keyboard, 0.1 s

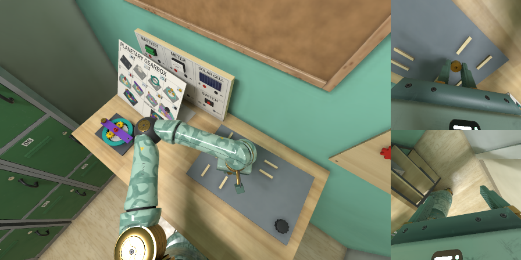R 497 589 -454, 0 100 0, 46 0 -89, 110. L 108 687 160, 1 100 0, -98 1 18, 25. Camera 776, -4 89 45, 100 4 0

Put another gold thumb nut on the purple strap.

L> a22 w12 q5 x17
